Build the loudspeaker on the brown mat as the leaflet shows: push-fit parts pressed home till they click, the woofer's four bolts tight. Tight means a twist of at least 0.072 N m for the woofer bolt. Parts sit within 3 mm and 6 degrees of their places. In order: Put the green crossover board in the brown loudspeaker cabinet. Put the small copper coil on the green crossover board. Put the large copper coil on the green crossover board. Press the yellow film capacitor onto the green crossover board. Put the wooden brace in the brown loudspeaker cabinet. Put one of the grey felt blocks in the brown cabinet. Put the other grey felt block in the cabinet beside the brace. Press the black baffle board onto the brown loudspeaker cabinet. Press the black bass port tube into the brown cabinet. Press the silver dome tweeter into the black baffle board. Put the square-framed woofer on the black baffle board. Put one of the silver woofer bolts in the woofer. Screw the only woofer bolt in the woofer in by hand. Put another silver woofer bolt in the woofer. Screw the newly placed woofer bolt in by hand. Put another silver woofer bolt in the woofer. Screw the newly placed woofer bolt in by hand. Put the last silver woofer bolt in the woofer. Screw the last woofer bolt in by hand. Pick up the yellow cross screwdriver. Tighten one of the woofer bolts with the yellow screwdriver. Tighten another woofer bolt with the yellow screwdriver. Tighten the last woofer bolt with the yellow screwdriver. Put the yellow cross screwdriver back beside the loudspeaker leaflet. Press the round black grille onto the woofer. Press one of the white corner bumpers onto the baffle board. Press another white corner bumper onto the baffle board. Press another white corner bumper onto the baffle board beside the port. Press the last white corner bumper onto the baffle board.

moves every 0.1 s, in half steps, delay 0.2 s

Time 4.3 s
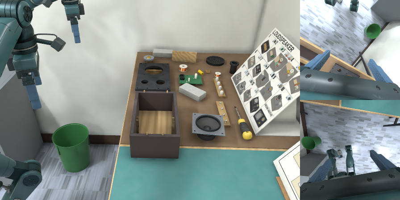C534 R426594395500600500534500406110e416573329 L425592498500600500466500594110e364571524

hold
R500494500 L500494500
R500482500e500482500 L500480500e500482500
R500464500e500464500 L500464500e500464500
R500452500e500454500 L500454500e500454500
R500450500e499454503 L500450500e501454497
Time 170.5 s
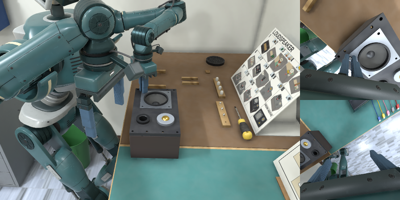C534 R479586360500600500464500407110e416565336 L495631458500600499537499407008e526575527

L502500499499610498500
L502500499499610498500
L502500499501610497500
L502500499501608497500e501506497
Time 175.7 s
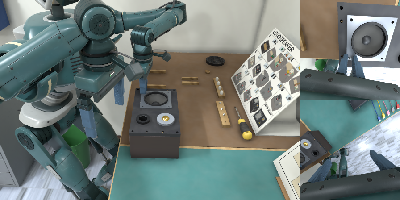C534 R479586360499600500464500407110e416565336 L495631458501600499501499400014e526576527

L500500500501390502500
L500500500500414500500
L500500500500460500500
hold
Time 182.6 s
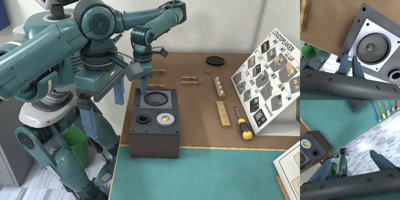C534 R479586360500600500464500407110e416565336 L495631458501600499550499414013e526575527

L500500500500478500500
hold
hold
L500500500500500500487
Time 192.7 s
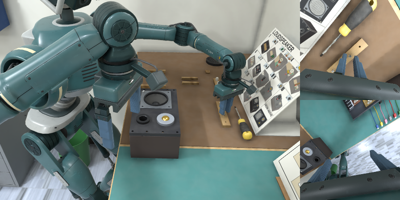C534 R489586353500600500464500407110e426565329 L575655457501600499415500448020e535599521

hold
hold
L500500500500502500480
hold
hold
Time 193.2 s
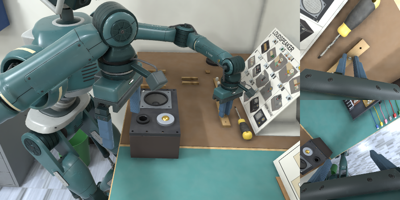C534 R489586353500600500464500407110e426565329 L575656457501600499414500449015e535599521

hold
hold
hold
L498486501500498500500
L497462499
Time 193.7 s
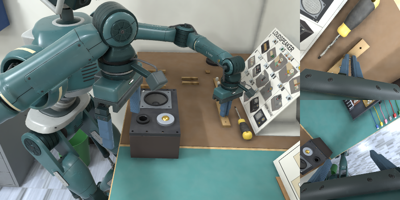C534 R489586353500600500464500407110e426565329 L575656457501600499414500449008e535599521

L487446495500486500500
L465448487500466500500e503470505
L447454481500450500500e502478504
L438460476500440500500e501484502
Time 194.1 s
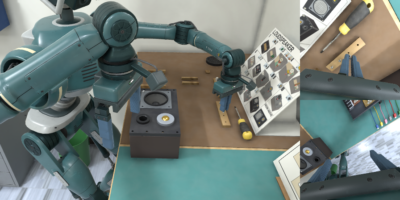C534 R489586353500600500464500407110e426565329 L571647455501600499422500438008e536594522

L433464474501436502500e501490497
L431466475501434502500
L433466474498436501500
L434466473498436501500
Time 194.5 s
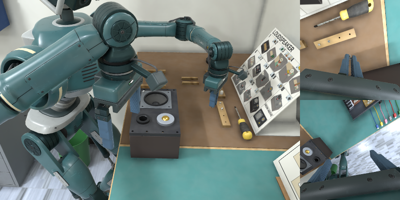C534 R489586353500600500464500407110e426565329 L557639450502600500458501409008e536592522

L433466474501434502500
L433466474501434502500
L434464476499434503500
L434464476498436501500e502468475
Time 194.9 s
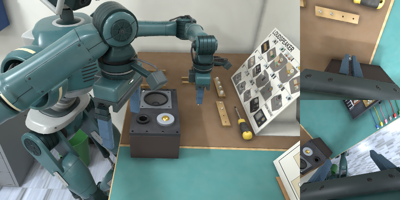C534 R489586353500600500464500407110e426565329 L542631444502600500506500400008e537589518

L433466474500436500500e500450471
L433466474501434502500
L435470475499436503500
L441476477498442501500e495462471
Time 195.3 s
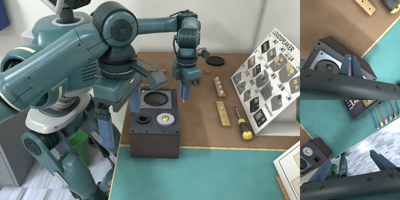C534 R489586353499600500464500407110e426565329 L526622438501600501557500418008e537581511

L455496484500456500500e494462478
L479522492501478502500
L495530498
hold
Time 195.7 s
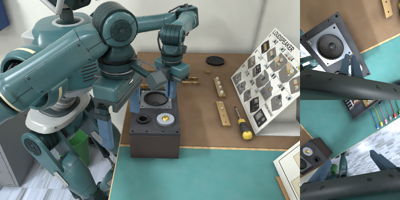C534 R489586353500600500464500407110e426565329 L518622435501600501576499435008e536576507

hold
L500500500
hold
hold
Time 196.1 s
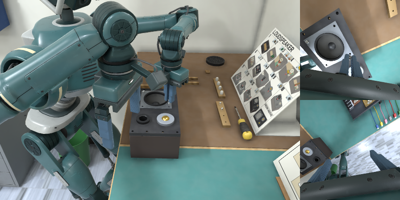C534 R489586353500600500464500407110e426565329 L518625435501600501576500435008e536577507

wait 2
L500502500499498498500
hold
L500502500
L502506499
L500510500
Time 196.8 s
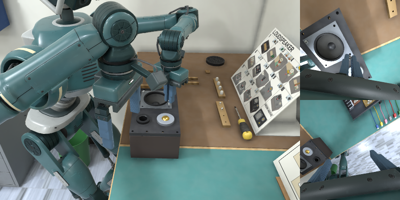C534 R489586353500600500464500407110e426565329 L518625435502600500576499436008e536577507

L500510500
L500512500
L500512500
L500512500
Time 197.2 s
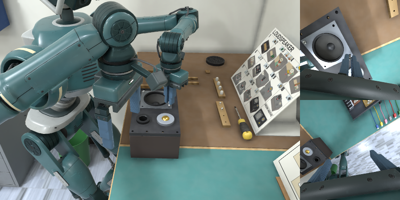C534 R489586353500600500464500407110e426565329 L518628435502600500576499436008e536578507

L500510500
L500508500
L500508500
L500508500
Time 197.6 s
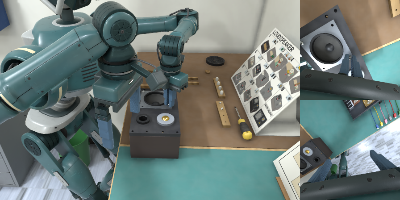C534 R489586353500600500464500407110e426565329 L518630435502600500576499436008e537579507

L500508500
L500508500
L500500500
hold
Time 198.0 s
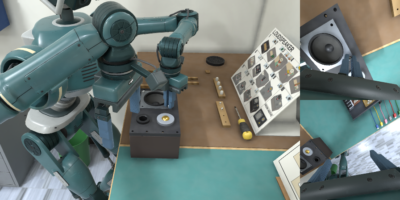C534 R489586353500600500464500407110e426565329 L518631435502600500576499436008e537580507

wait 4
L501500502500546500500
L501500502501590502500
L501500502503606501500
L501500502502608499500
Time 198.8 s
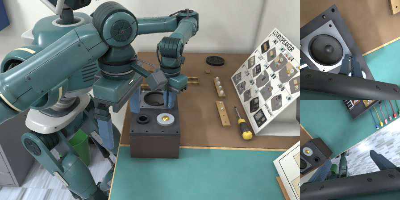C534 R489586353500600500464500407110e426565329 L518631435501600500560499420008e537581507

L501500502502608499500
L501500502502608499500
L501500502502608499500
L501500502502606499500
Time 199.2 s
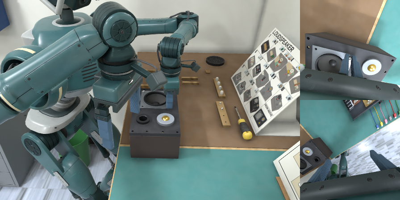C534 R489586353500600500464500407110e426565329 L518631435501600500483500401008e537583507

L501500502502606499500
L501500502504608498500
L501500502504608498500
L501500502502608499500
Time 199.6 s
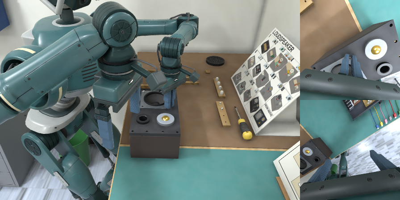C534 R489586353500600500464500407110e426565329 L518631435501600500417501444008e537584506

L501500502502608499500
L501500502502606499500
L501500502502606499500
L501500502502608499500
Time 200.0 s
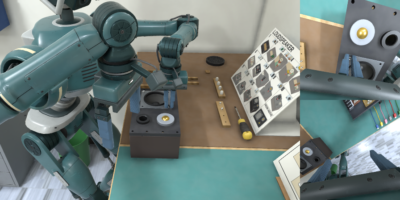C534 R489586353500600500464500407110e426565329 L518631435501600500402501521008e537585506

L501500502504608498500
L502500504504606498500
L501500502502608499500e500498500
L501498502502608499500
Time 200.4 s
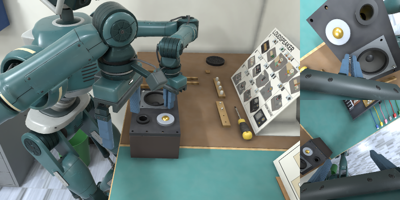C534 R489586353500600500464500407110e426565329 L518631435502600500447501585008e537586506

L501498502502608499500
L503498501503608501500
L503498501503608501500
L503498501502606499500
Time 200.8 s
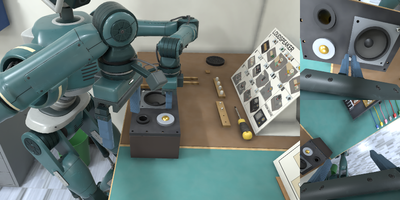C534 R489586353500600500464500407110e426565329 L518631435501600500535500594008e537587506

L503498501501606497500
L503498501501606497500
L503498501502608499500
L503498501502600499500
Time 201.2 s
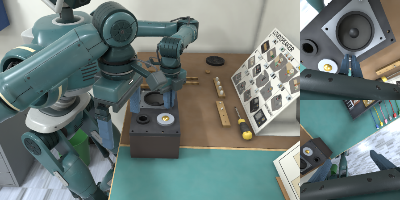C534 R489586353500600500464500407110e426565329 L518631435501600500587499549008e537588506

L503498501502562499500
L503498501500514500514
L503498501499458498506
L500500500499412498500
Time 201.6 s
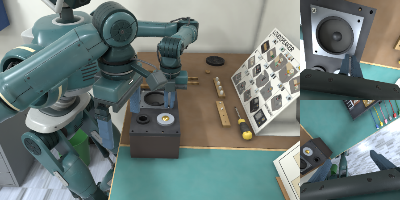C534 R489586353500600500464500407110e426565329 L518631435501600500600499494011e537588506

L497500499500394500500
L500500500498390501500
L500500500498390501500
Re501500502 L500500500498392501500e500490500
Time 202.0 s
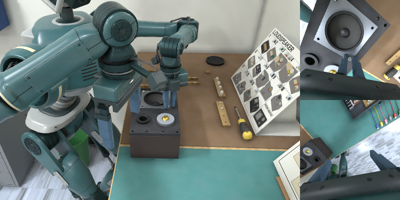C534 R489586353500600500464500407110e426565329 L518631435502600500584498554014e537588506

L500500500500390500500
L500500500500390500500
L500500500498390501500
L500500500497392499500
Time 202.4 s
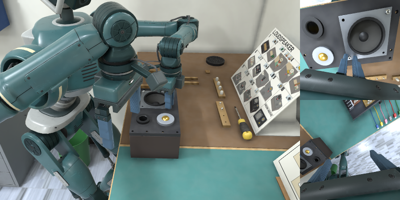C534 R489586353500600500464500407110e426565329 L518631435502600501507499600014e537586506

L500500500497390499500
L500500500498390501500
L500500500498390501500
L500500500497392499500
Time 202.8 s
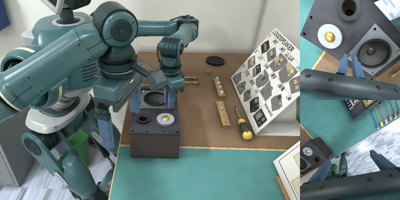C534 R489586353500600500464500407110e426565329 L518631435502600501440501580014e537586506

L500500500499392498500
L501500502500390500500
L500500500498390501500e500488504
L500500500498390501500
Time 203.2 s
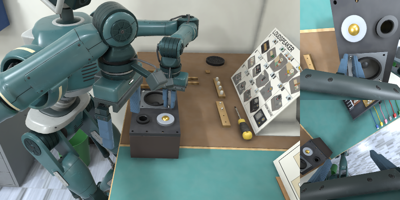C534 R489586353500600500464500407110e426565329 L518631435502600501401502510014e537585506

L500500500498392501500
L502500499497392499500
L500500500500392500500
L500500500500390500500
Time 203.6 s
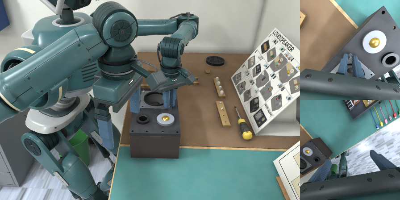C534 R489586353500600500464500407110e426565329 L518631435501600500432501427014e537583507

L500500500498390501500
L500500500497392499500
L501500502500392500500
L500500500498390501500
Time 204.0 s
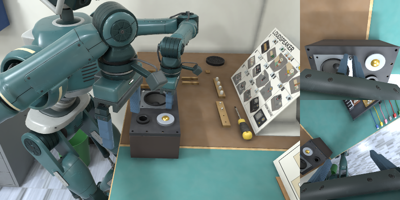C534 R489586353500600500464500407110e426565329 L518631435501600500497500400014e537582507

L500500500498390501500
L500500500500398500500
L500500500500436500500
hold
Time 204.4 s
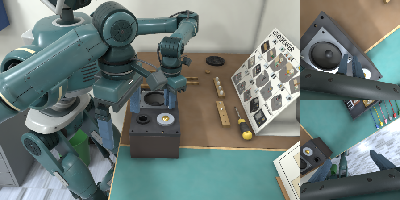C534 R489586353500600500464500407110e426565329 L518631435501600500571499430014e537581507

hold
L500500500500500500500
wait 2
L500500500500500500486
hold
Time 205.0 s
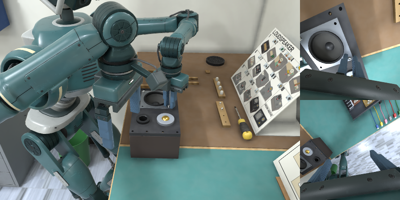C534 R489586353500600500464500407110e426565329 L518631435501600500583499444014e537581507

hold
hold
L502500499500526500500
L502500499500568500500
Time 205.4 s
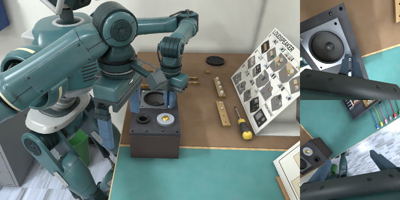C534 R489586353500600500464500407110e426565329 L518631435501600500583499444008e537581507

L502500499502598499500
L500500500502608499500
L500500500500610500500e500502500
L501500502500608500500
